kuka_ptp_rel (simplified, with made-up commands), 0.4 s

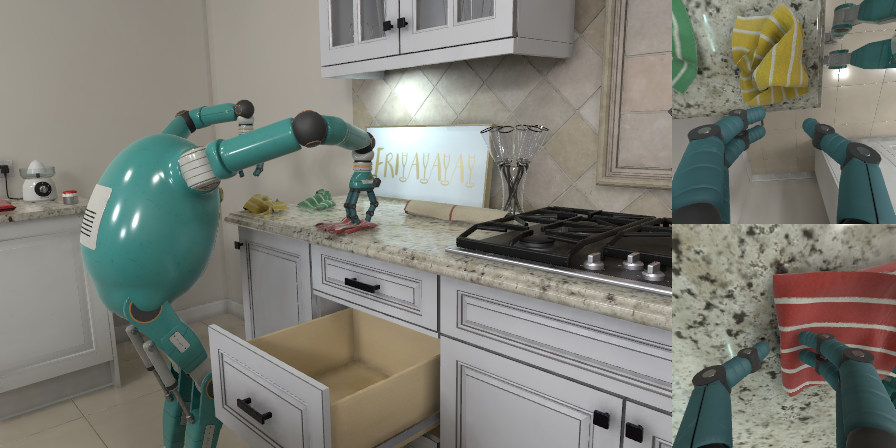R joints -58 135 76 86 111 -81 -153, 495 -363 937, -6 0 -100, -100 -1 6, 32, tips 0 -25 146, 12 24 147, -12 24 147. L joints 125 78 -75 119 -63 94 -114, 397 183 1058, 0 -1 -100, -100 8 0, 41, tips 0 30 145, 12 -28 147, -12 -29 146. Torso joints 422. Base. Camera -569 -1666 1242, 58 79 -19, 80 -60 -3

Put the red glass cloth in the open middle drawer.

R: PTP_REL {A1 -0.33, A2 0.03, A3 -0.16, A4 0.21, A5 -0.13, A6 0.53, A7 0.10}
R: GRIP(32.0)
L: GRIP(40.9)
